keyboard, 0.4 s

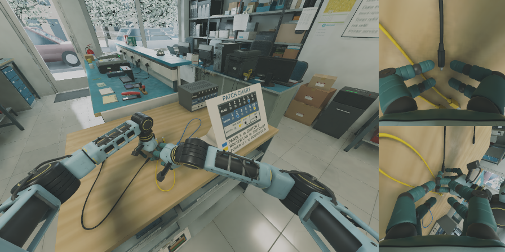R -108 411 341, -55 66 51, -68 -71 19, 23, tips 18 -20 131, 19 19 131, -19 19 131, -19 -19 131. L -192 523 430, 0 100 0, -92 0 40, 23, tips 19 20 109, 19 -19 109, -19 -19 109, -19 20 109. Base. Camera 1357, 0 60 80, 100 0 0

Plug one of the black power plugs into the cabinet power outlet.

L> f1 x1 thumb 0 -3 1 index 0 2 0 middle 0 1 1 ring 0 -3 1
